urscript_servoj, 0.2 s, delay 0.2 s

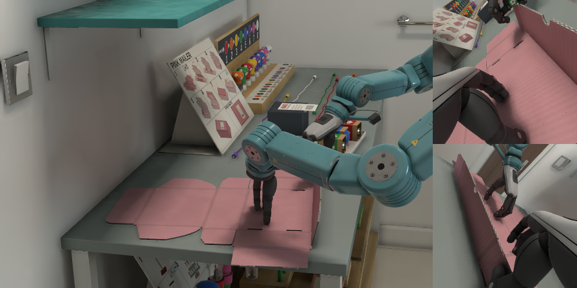R joints 33 51 -51 119 43 -43 11, 445 -135 55, 17 16 -97, 67 70 24, 29, tips 16 16 107, 16 77 108, 6 43 74. L joints 51 16 -45 71 64 -69 -45, 537 59 17, 1 0 -100, -26 97 0, 62, tips 15 -8 124, 22 -84 125, 4 -85 125. Torso joints 322. Base. Camera 331 1531 653, 20 -93 -30, -98 -20 -3
servoj([0.5810, 0.8908, -0.8905, 2.0765, 0.7478, -0.7462, 0.1948]) # right
rq_move(178) # right
set_thumb([0.016, 0.016, 0.107]) # right
set_index([0.016, 0.077, 0.108]) # right
set_middle([0.006, 0.043, 0.074]) # right
servoj([0.8821, 0.2771, -0.7777, 1.2394, 1.1229, -1.1966, -0.7886]) # left
rq_move(91) # left
set_thumb([0.015, -0.008, 0.124]) # left
set_index([0.022, -0.084, 0.125]) # left
set_middle([0.004, -0.085, 0.125]) # left
set_torso([0.322])
set_base([0.000, 0.000, 0.0000])

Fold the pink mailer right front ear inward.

servoj([0.8319, 0.8223, -1.0324, 1.7871, 1.2964, -0.6762, -0.3710]) # right
rq_move(179) # right
set_thumb([0.016, 0.015, 0.106]) # right
set_index([0.016, 0.078, 0.107]) # right
servoj([0.8716, 0.2746, -0.7800, 1.2194, 1.1269, -1.1890, -0.8055]) # left
rq_move(130) # left
set_thumb([0.016, -0.014, 0.124]) # left
set_middle([0.005, -0.083, 0.126]) # left
set_base([0.000, 0.000, -0.0004])
